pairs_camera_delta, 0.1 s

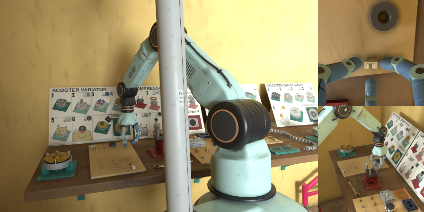R -147 171 1072, -1 98 21, 32 -19 93, 32, tips 0 -24 147, 21 12 147, -21 12 147. Base. Camera 411, 1 -98 -20

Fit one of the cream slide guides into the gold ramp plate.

position x=+0 y=+2 z=+1 rotation rx=+0.0 ry=-0.1 rz=+0.0 grip=-1 thumb thumb_x=+0 thumb_y=+1 thumb_z=+0 index index_x=+0 index_y=+0 index_z=+0 middle middle_x=+0 middle_y=+0 middle_z=+0
